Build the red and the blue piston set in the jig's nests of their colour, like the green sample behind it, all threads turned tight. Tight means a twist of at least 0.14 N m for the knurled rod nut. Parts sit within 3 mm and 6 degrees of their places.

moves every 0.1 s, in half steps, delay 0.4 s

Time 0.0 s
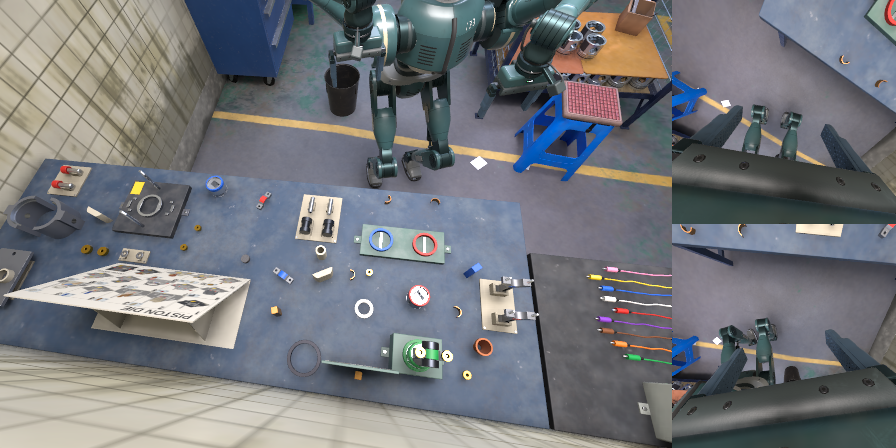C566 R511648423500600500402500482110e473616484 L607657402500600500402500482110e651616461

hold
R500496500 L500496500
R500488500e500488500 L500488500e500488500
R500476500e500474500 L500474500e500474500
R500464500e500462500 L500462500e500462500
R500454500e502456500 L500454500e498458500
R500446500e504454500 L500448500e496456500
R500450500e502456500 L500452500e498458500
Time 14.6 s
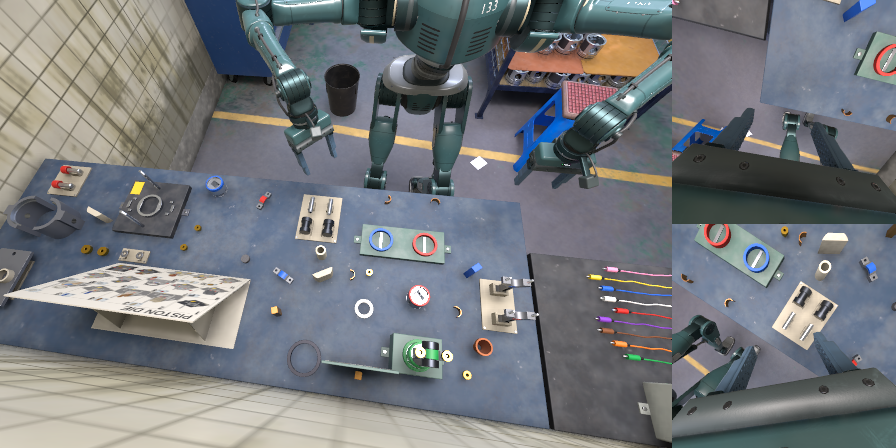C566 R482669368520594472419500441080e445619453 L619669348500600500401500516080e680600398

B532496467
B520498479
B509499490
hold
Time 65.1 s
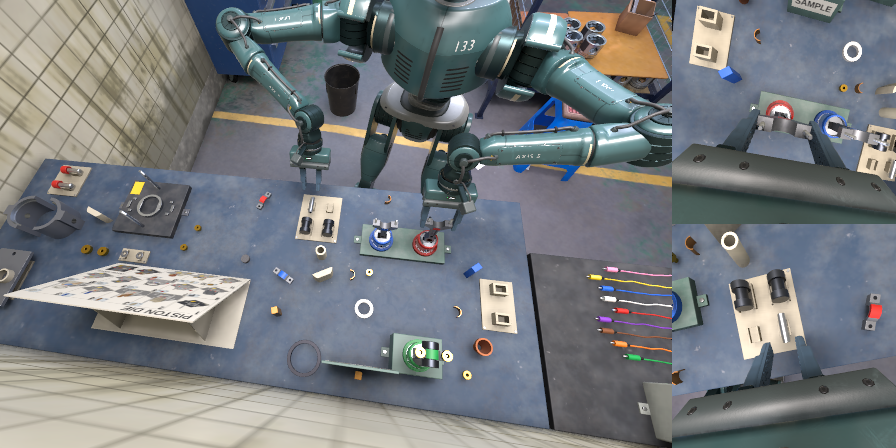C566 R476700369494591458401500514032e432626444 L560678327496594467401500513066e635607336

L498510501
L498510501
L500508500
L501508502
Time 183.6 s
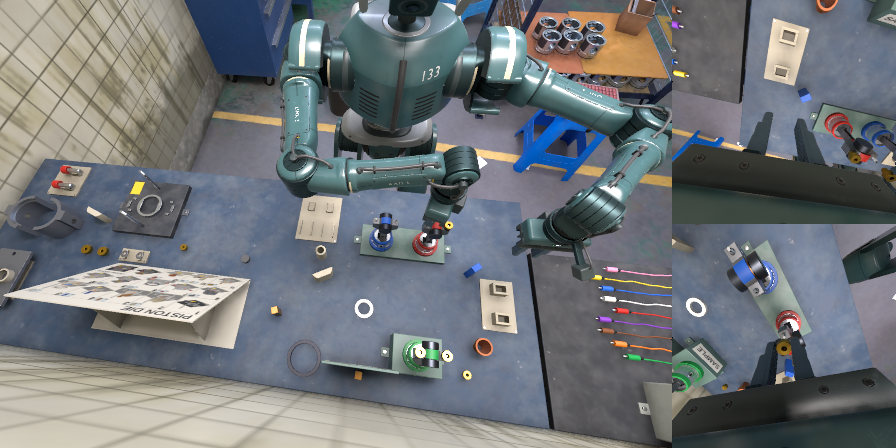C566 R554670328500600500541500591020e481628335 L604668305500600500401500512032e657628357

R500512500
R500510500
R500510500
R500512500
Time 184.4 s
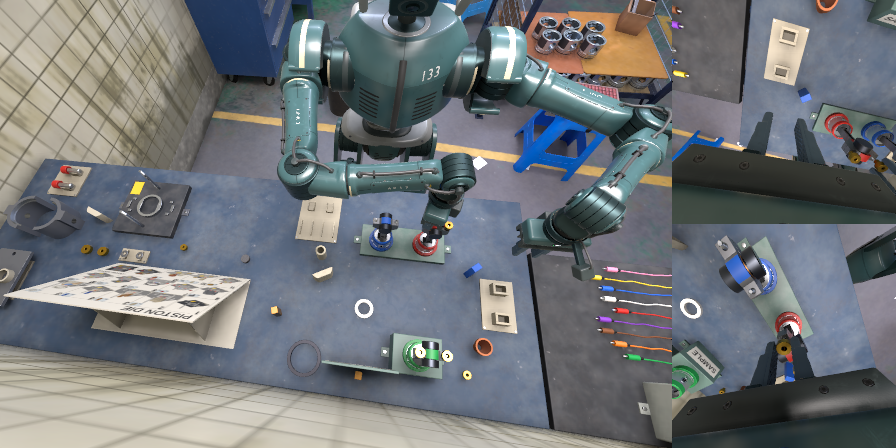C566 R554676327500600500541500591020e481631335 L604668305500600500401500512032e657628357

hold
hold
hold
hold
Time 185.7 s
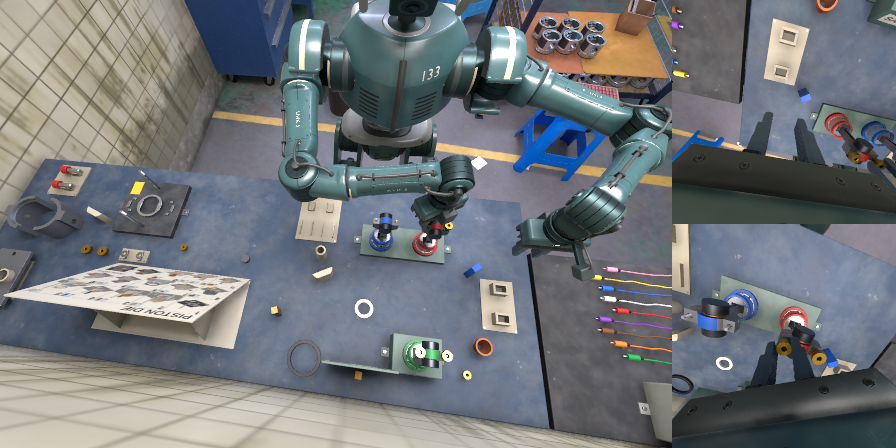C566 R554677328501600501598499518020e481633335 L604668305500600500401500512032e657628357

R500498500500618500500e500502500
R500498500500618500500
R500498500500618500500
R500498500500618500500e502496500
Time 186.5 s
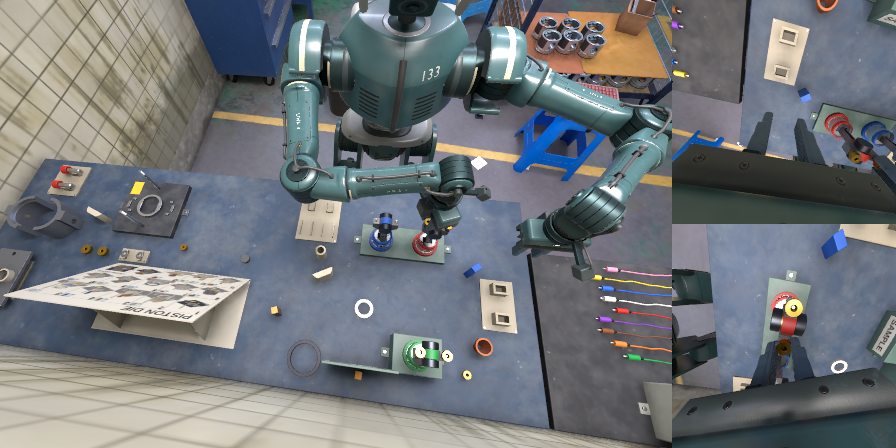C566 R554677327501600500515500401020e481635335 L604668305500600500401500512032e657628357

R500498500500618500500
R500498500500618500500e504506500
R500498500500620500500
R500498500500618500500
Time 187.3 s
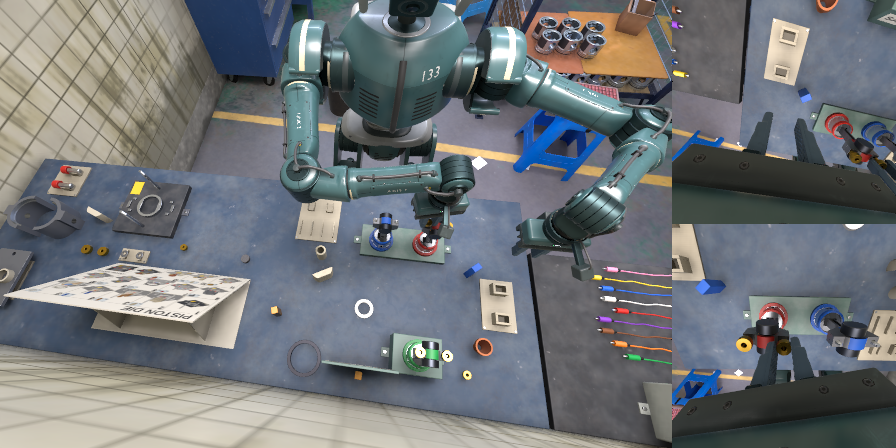C566 R554677327500600500400500500020e481635335 L604668305500600500401500512032e657628357

R500498500498612500500e498500500
R500498500500570500500
R500498500500528500500
R500498500
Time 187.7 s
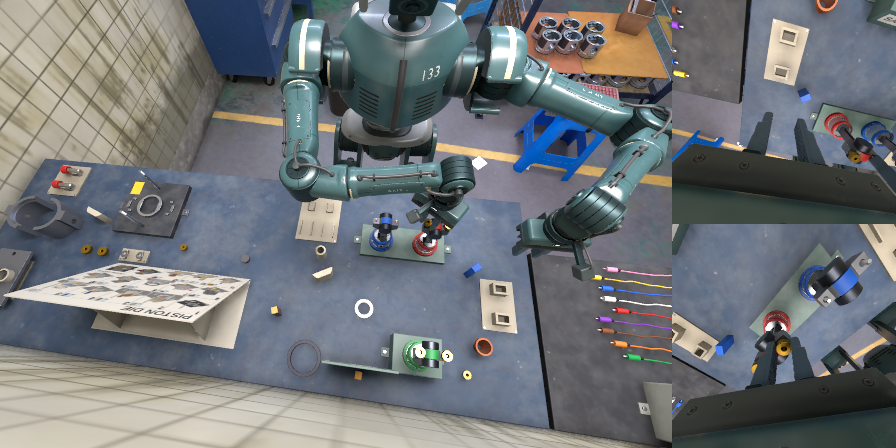C566 R554677327500600500443500582020e481633335 L604668305500600500401500512032e657627357

hold
R500498500500498500510
R500498500500500500508
hold
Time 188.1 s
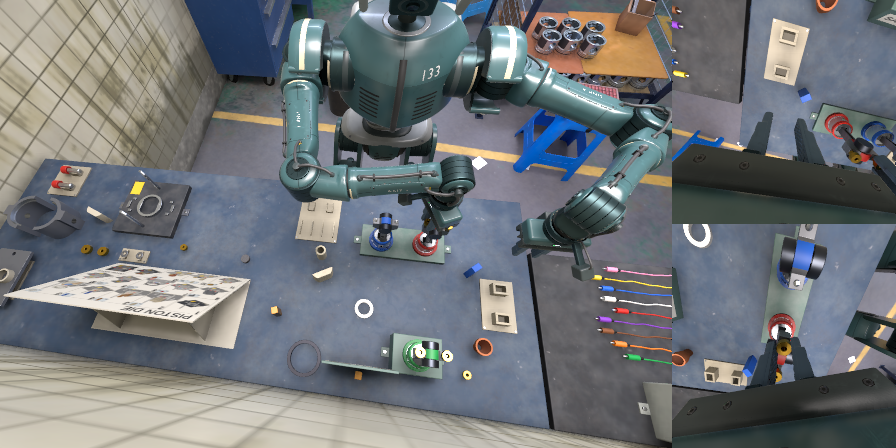C566 R554677327500600500471500596020e481633335 L604668305500600500401500512032e657628357

hold
R500500500500492500500
R500500500500452500500
R500500500500410500500
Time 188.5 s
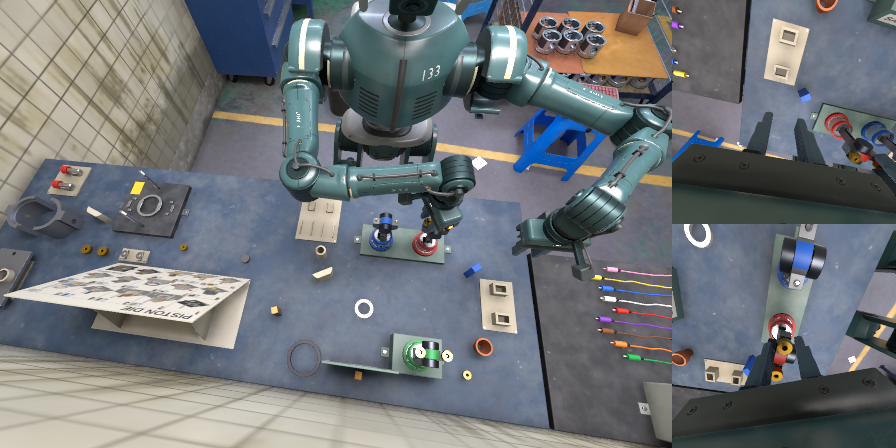C566 R554676327500600500471500596028e481633335 L604668305500600500401500512032e657628357

R500502500500388500500
R500500500500384500500e494488499
R498500500500384500500
R498500500502382500500
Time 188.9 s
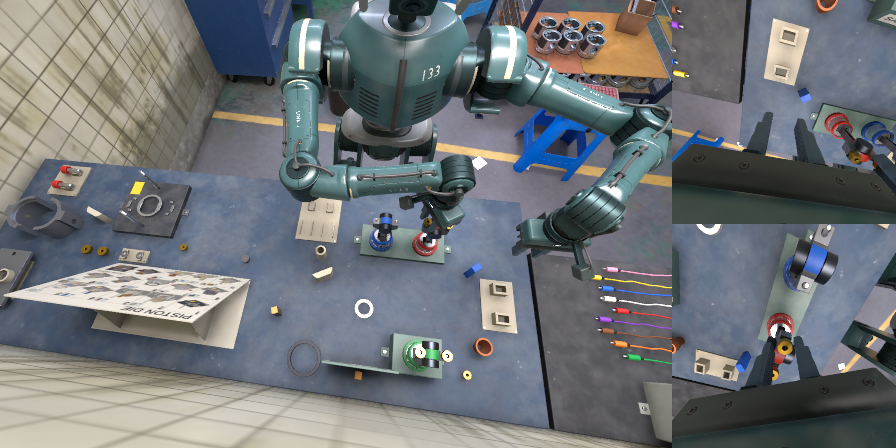C566 R554676327500600500442500582028e481633335 L604668305500600500401500512032e657628357

R500500500502382500500
R500500500500384500500
R500500500500384500500
R500500500500384500500e502492500
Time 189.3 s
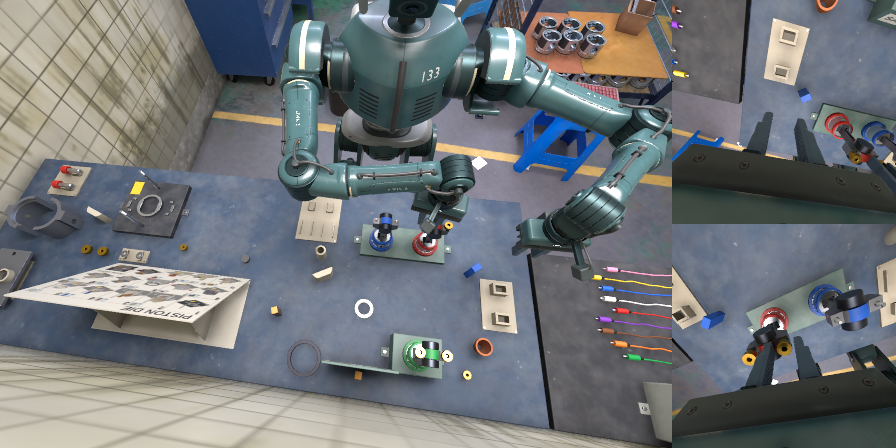C566 R554677328500600500402500522028e481631335 L604668305500600500401500512032e657628357

R500500500500384500500
R500500500500382500500
R500502500500382500500
R500500500500384500500
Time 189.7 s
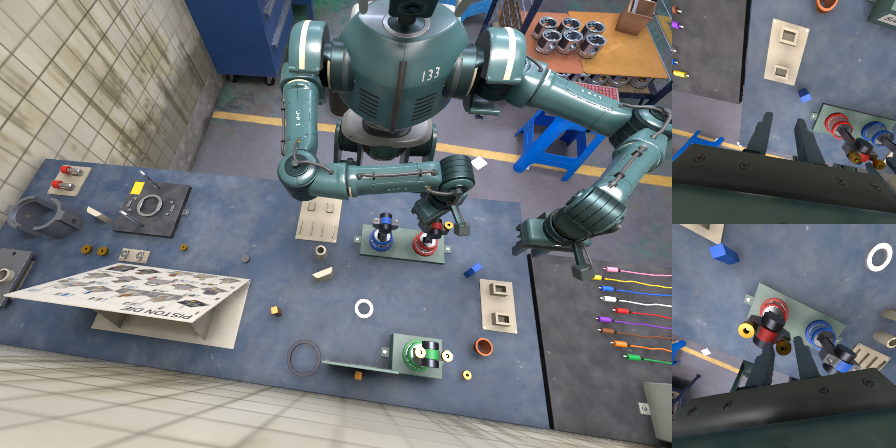C566 R554677327500600500419500441028e481631335 L604668305500600500401500512032e657628357

R500500500500384500500
R500500500500384500500e502492500
R500500500500384500500 Le500504500
R500500500500382500500
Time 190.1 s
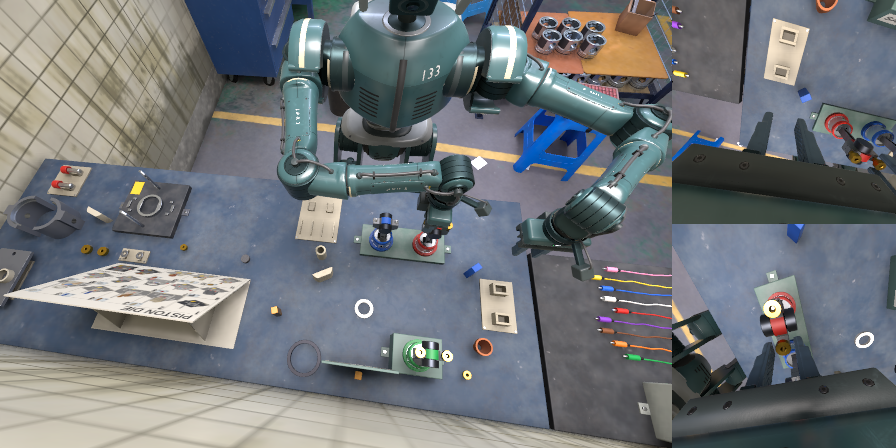C566 R554677327500600500491500400028e480630335 L604668305500600500401500512032e657628357

R500500500500382500500
R500498498500384500500e502492500
R500500500500384500500
R500500500500382500500
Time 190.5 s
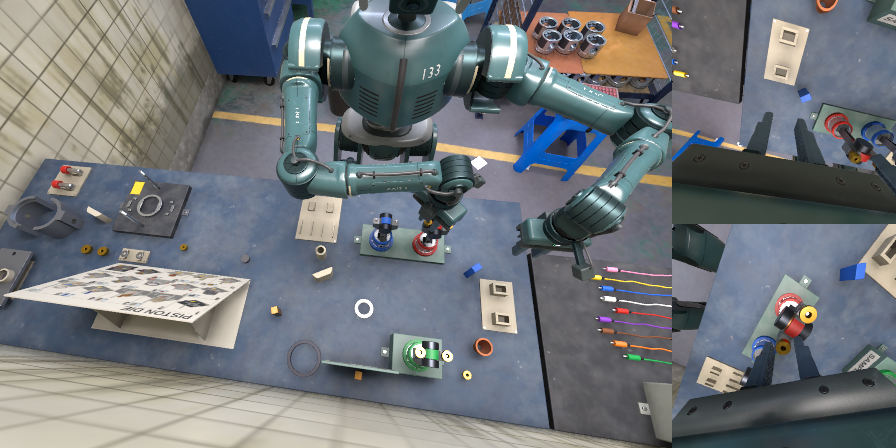C566 R554677328500600500568500427028e480629335 L604668305500600500401500512032e657627357

R500502500500382500500
R500500500500384500500
R500500500500384500500
R500500500500392500488
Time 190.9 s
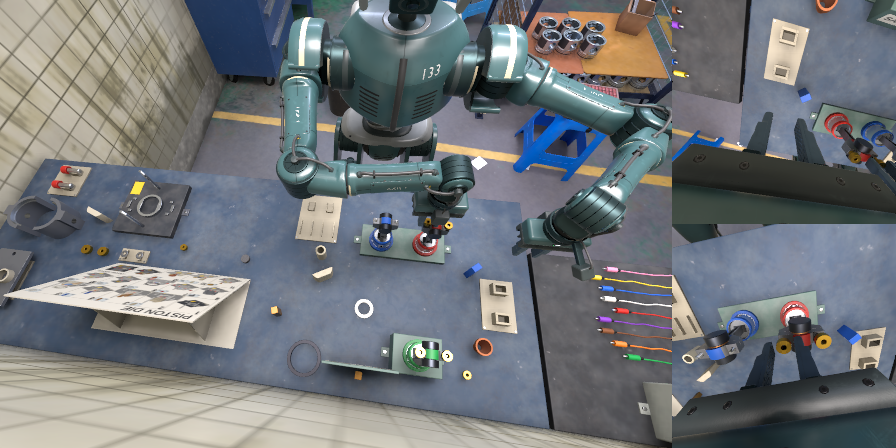C566 R554677327500600500599500513028e480629335 L604668305500600500401500512032e657627357

R500500500500430500500
R500500500500472500500
hold
R500500500500508500500
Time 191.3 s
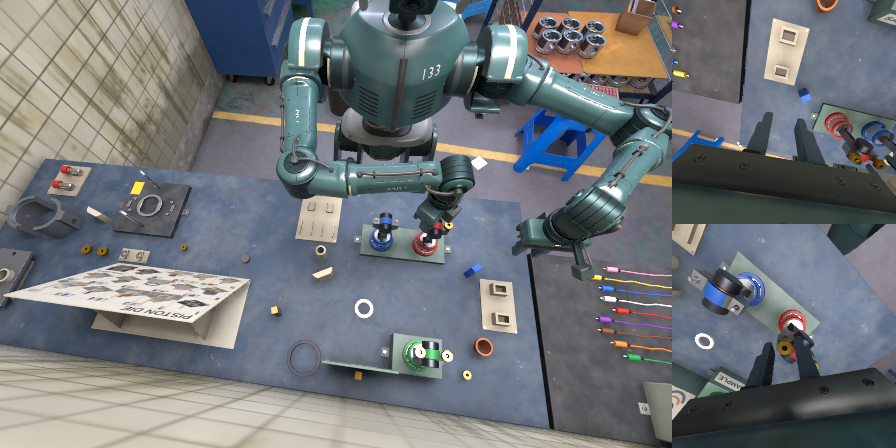C566 R554677327500600500565500576028e480629335 L604668305500600500401500512032e657628357

R500500500500548500494e502496500
R500500500500590500500
R500500500500612500500
R500500500500616500500e498498498
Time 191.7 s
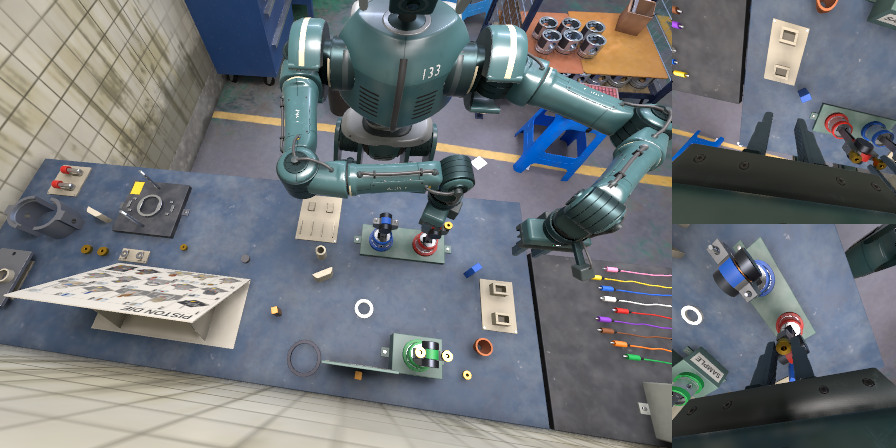C566 R554677327500600500547500588020e480629335 L604668305500600500401500512032e657628357

R500500500500618500500 Le502504502
R500500500500618500500
R500500500500616500500
R500500500500616500500
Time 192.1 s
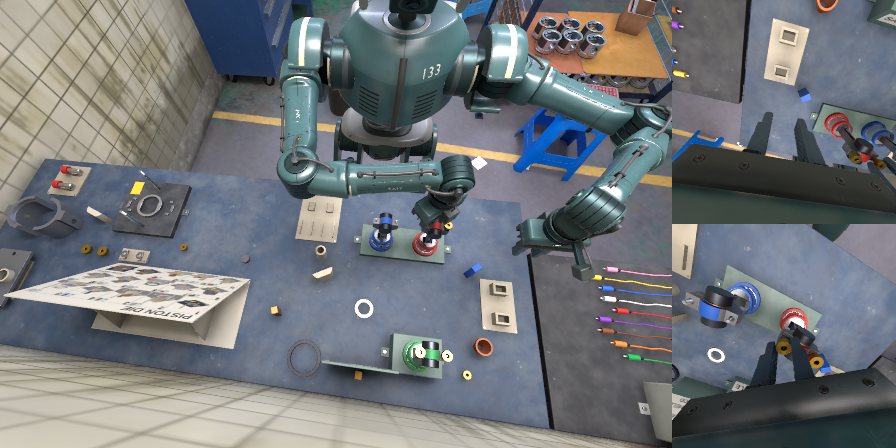C566 R554677327500600500590500543020e480629335 L604668305500600500401500512032e657627357

R500500500500618500500
R500500500500618500500
R500500500498616500500
R502500500498616500500
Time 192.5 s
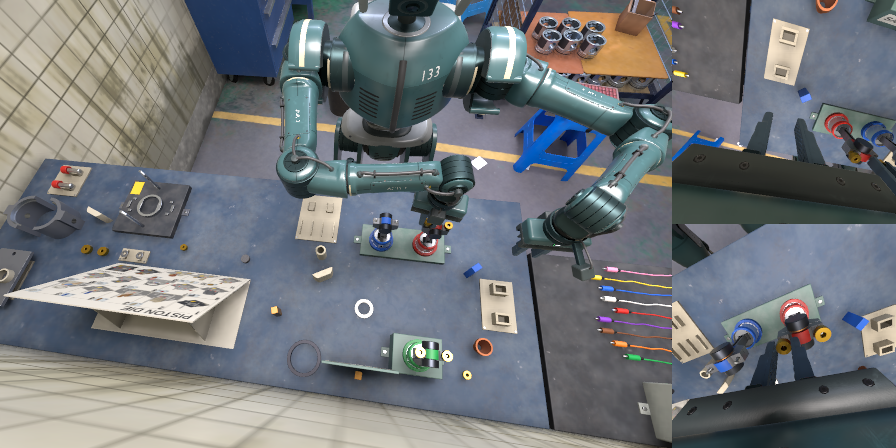C566 R554677327500600500592500461020e480628335 L604668305500600500401500512032e657628357

R502500500500616500500e500498500
R500500498500618500500
R500500498500618500500
R500500500500618500500
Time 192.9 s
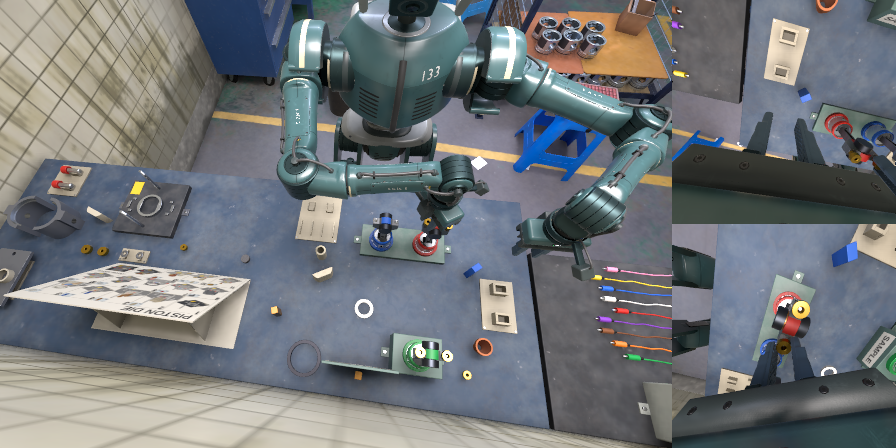C566 R554677328500600500521500402020e481630335 L604668305500600500401500512032e657628357

R500500500498616500500
R500500500498616500500e498502500
R500500500500618500500
R500500500500618500500
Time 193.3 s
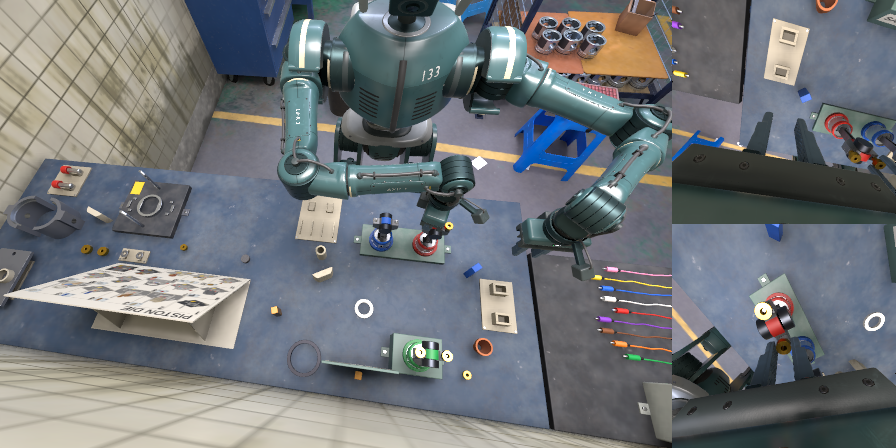C566 R554677327500600501450501414020e481630335 L604668305500600500401500512032e657628357

R500500500500616500500e500502500
R500500500500616500500
R500500498500618500500
R500500498498618500500
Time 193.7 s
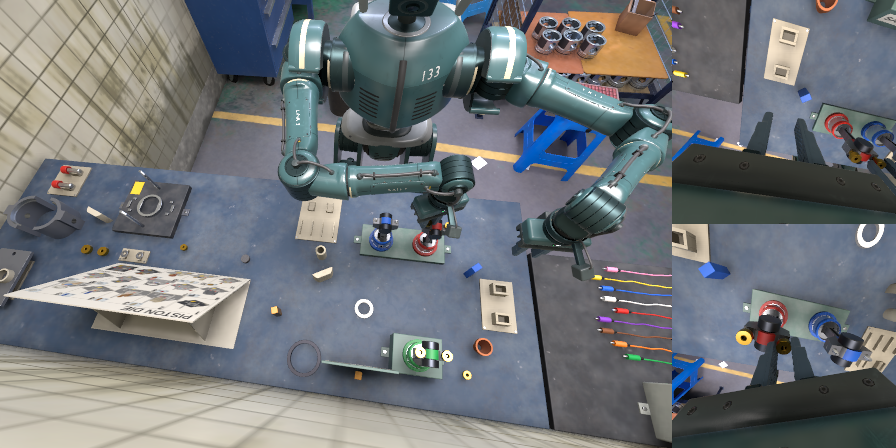C566 R554677328500600500402500481020e481631335 L604668305500600500401500512032e657628357

R500500500498616500500e500502500
R500500500498608500500
R500500500500570498500
R500500500500528498500
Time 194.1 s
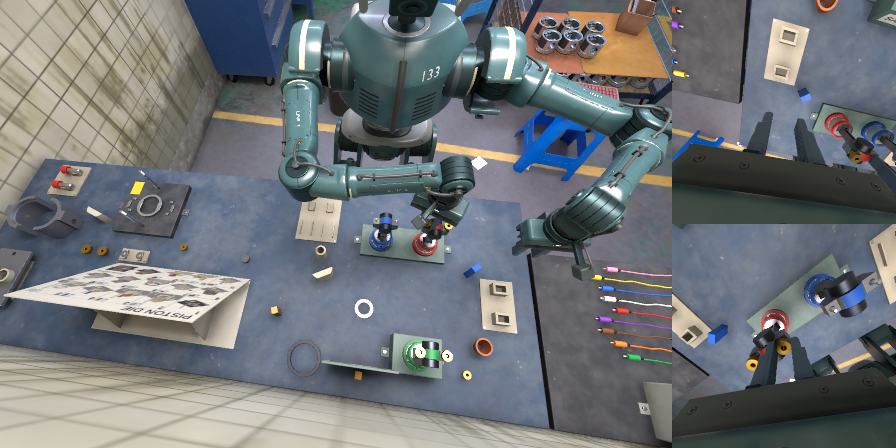C566 R554677327500600501421499561020e481632335 L604668305500600500401500512032e657628357

hold
hold
R500500500500500500510
R500500500500500500508
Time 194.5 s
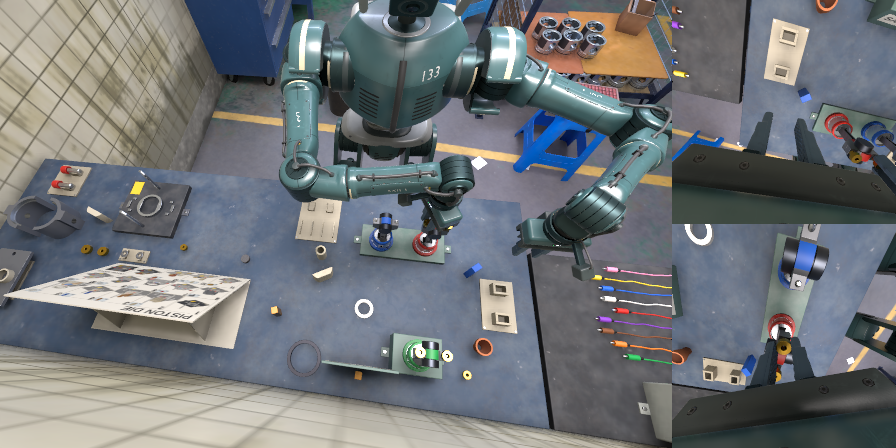C566 R554677327501600500471500596020e481633335 L604668305500600500401500512032e657628357

hold
hold
R500500500500492500500
R500500500500452500500
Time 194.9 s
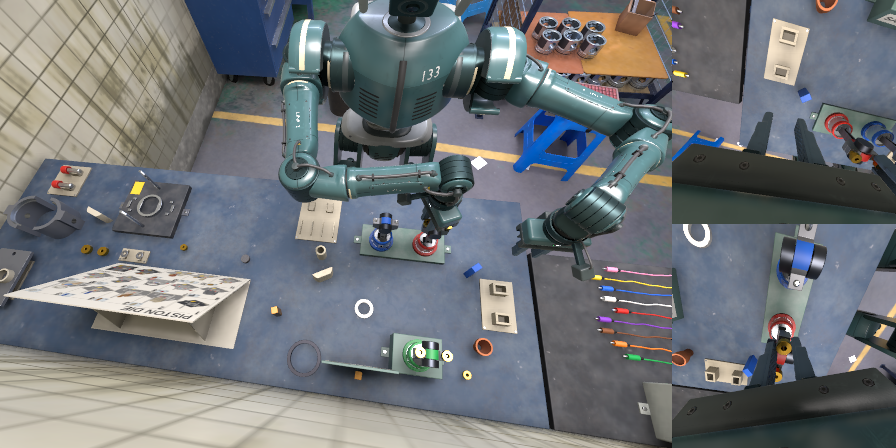C566 R554677327501600500472500596026e481634335 L604668305500600500401500512032e657628357

R500500500500410500500
R500500500500388500500
R500500500500384500500e502490500
R500500500500384500500
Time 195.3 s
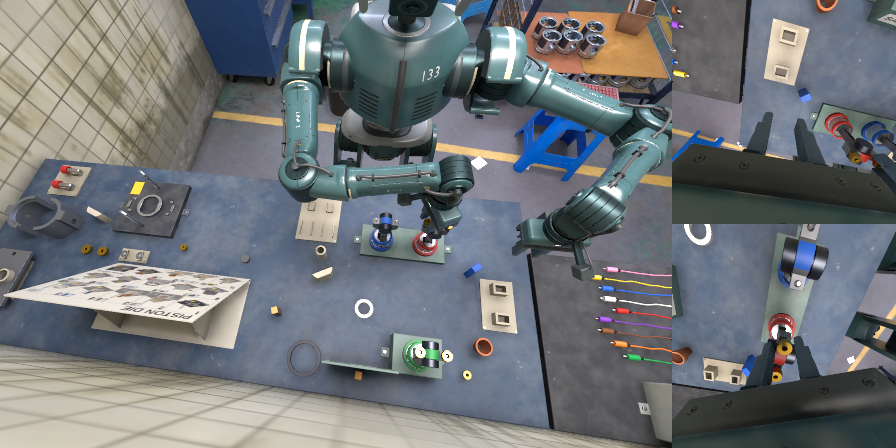C566 R554677327501600500466500594028e481634335 L604668305500600500401500512032e657628357

R500500500500384500500
R500502500500382500500
R500500500500382500500
R500500500500384500500
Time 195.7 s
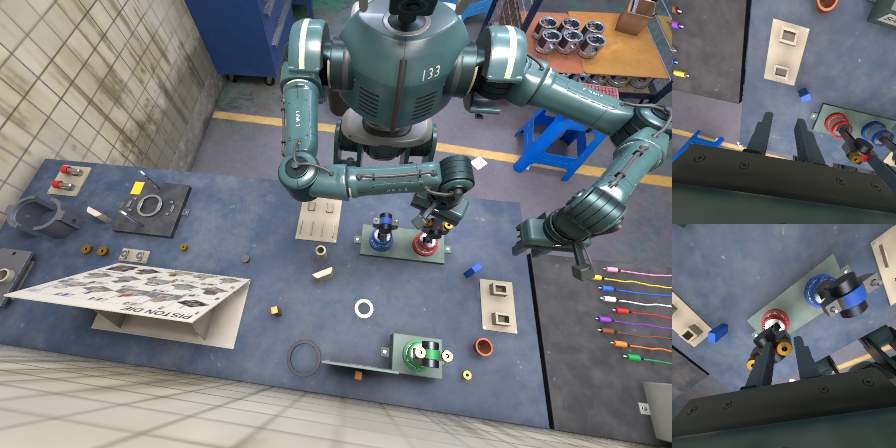C566 R554677327500600500405500532028e481632335 L604668305500600500401500512032e657627357

R500500500500384500500
R500500500500384500500
R500500500500384500500e498488498
R500500500500382500500
